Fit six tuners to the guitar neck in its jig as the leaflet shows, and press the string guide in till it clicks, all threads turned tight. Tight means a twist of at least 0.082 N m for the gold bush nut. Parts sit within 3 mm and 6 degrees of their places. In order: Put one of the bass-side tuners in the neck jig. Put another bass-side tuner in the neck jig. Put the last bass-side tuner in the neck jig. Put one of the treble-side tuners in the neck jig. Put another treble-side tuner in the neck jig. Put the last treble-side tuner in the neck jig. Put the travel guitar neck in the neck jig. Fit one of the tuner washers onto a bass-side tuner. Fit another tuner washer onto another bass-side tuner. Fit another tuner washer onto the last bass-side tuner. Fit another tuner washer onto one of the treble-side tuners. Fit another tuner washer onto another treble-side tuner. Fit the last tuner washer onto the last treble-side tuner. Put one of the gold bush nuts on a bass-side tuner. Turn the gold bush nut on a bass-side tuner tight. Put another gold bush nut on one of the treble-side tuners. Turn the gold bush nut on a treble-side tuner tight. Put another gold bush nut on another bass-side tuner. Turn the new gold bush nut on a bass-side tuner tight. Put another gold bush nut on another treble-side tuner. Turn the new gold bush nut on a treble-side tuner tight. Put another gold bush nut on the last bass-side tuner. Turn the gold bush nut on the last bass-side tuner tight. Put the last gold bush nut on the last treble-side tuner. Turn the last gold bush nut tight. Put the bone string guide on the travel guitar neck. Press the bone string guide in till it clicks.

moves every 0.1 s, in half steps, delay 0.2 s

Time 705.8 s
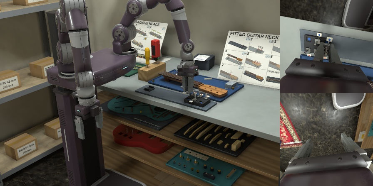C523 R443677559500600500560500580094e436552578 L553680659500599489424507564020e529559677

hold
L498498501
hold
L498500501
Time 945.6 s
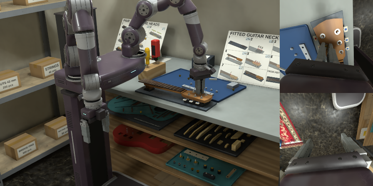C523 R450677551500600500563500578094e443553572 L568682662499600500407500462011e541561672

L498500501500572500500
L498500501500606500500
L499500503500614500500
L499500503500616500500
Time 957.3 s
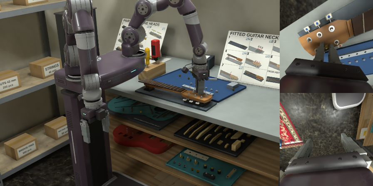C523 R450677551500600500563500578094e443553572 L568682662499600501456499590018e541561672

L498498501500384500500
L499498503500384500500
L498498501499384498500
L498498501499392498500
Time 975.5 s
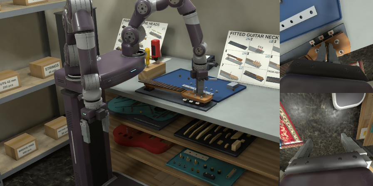C523 R450677551500600500563500578094e443553572 L568682662500600500521501402011e541562672

L498500501500500500507
hold
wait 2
L501498502
L501498502500476500500
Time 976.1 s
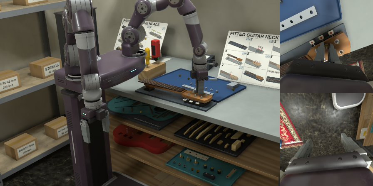C523 R450677551500600500563500578094e443553572 L568683662500600501521501402018e541562672

L498498501500434500500
L498496501500406500500
L498496501499398498500
L500498500499396498500
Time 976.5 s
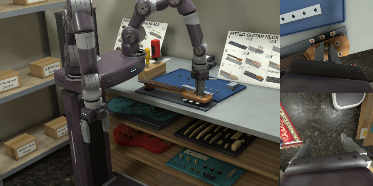C523 R450677551500600500563500578094e443553572 L568683662499600501551501414018e541562672

L498500501500396500500
L499500503500396500500
L499498503500396500500
L498498501500396500500
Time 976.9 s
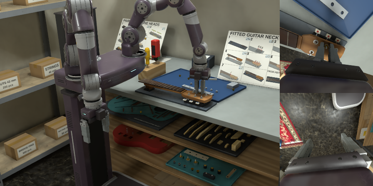C523 R450677551500600500563500578094e443553572 L568682662500600501597501475018e540562672

L498498501500394500500
L498500501499394498500
L498500501499396498500
L498498501498396501500
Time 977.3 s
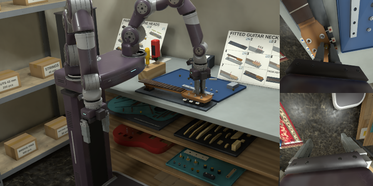C523 R450677551500600500563500578094e443553572 L568682662500600501586500551018e540562672

L498498501498396501500
L498498501500396500500
L498500501500396500500
L500498500499420498500
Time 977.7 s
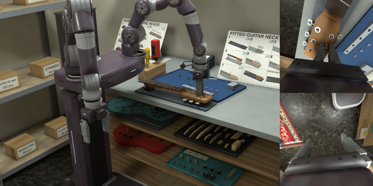C523 R450677551500600500563500578094e443553572 L568682662499600500525500597018e540562672

L499498503499462498500
L499498503500490500500
hold
hold
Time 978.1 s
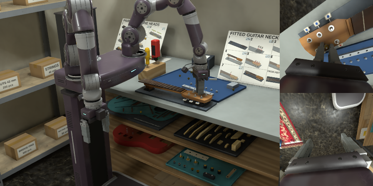C523 R450677551500600500563500578094e443553572 L568682662500600500479500598018e540562673

L498500501500502500489
hold
L498498501
hold
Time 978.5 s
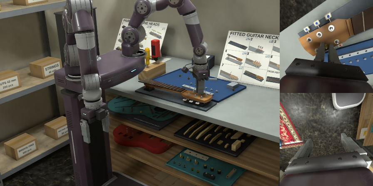C523 R450677551500600500563500578094e443553572 L568682662500600501479499598011e540562672

L498498501500520500500
L498500501500558500500
L498500501500584500500
L498500501500590500500
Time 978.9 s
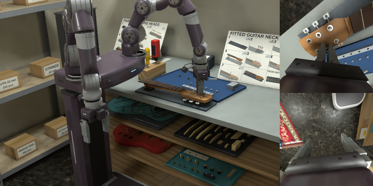C523 R450677551500600500563500578094e443553572 L568682662500600501499499600011e540562672

L498500501500570500500
L498500501500534500500
hold
hold
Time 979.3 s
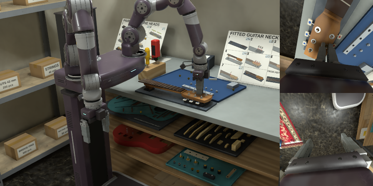C523 R450677551500600500563500578094e443553572 L568682662500600500546500589011e540562672

L498500501500548500500
L498500501500598500500
L498500501501614502500
L498500501501608502500
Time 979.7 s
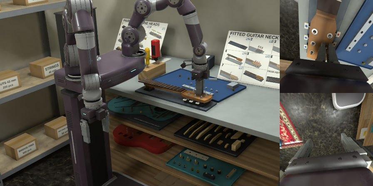C523 R450677551500600500563500578094e443553572 L568682662500600500574500567011e540562672

L499500503500568500500
hold
L499500503500504500500
hold
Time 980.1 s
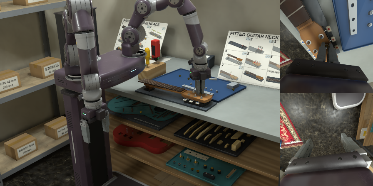C523 R450677551500600500563500578094e443553572 L568682662499600500598501522011e541562672

hold
L499500503500548500500
L499500503500596500500
L499500503500616500500
L498500501499610498500
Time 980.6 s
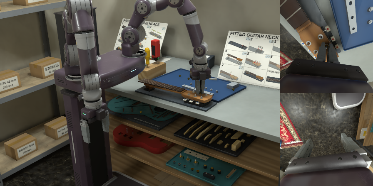C523 R450677551500600500563500578094e443553572 L568682662499600500600501497012e541562673

L498498501499568498500
L498498501500524500500
hold
hold
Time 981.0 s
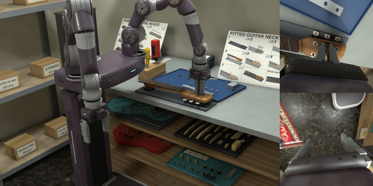C523 R450677551500600500563500578094e443553572 L568683662499600500579500439013e540562673

L498498501500498500510
L498498501500500500507
hold
hold
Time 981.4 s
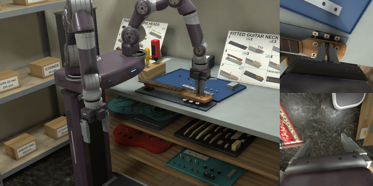C523 R450677551500600500563500578094e443553572 L568683662499600500579501439021e540562673

L500496500
L498482501
L499466503
L499462503
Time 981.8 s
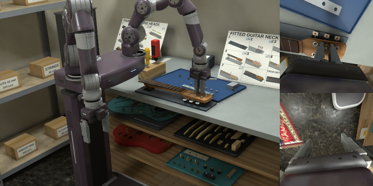C523 R450677551500600500563500578094e443553572 L568681662499600500579501438020e540561673

L498470501
L498484501
hold
hold
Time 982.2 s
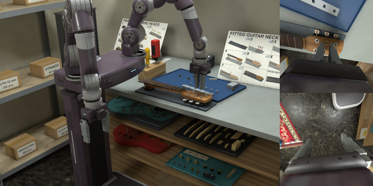C523 R450677551500600500563500578094e443553572 L568675662499600500579501438020e537556674

hold
hold
L497498530500478500500
L496498560500456500500
L496498591499436498500
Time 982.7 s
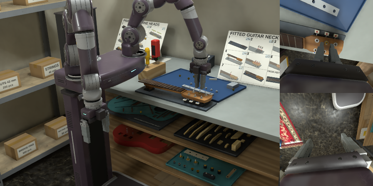C523 R450677551500600500563500578094e443553572 L568675663499600500580501440020e537556675

L492498612502422499500
L491498622502414499500
L490500624502412499500
L490500624502410499500
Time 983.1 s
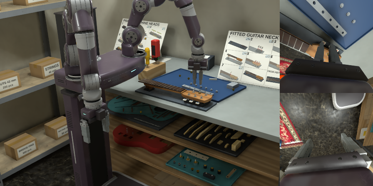C523 R450677551500600500563500578094e443553572 L567675683500600500599500486020e537555689

L492498623503410501500
L490498624503410501500
L490500624502412499500
L491508622502416499500
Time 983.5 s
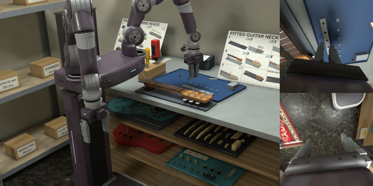C523 R450677551500600500563500578094e443553572 L566675709500600499586500551020e536555705

L490518613503420501500
L492530596503430501500
L494536576502446499500
L496532556502462499500
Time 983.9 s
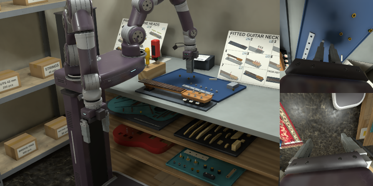C523 R450677551500600500563500578094e443553572 L564678733500600499541501591020e535560720

L496522537503474501500
L497510518503486501500
hold
hold
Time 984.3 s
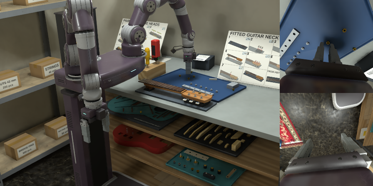C523 R450677551500600500563500578094e443553572 L564684744500600500516500599020e536565726

hold
L503512501500508500500
L504526500500516500500
L503528501500514500500
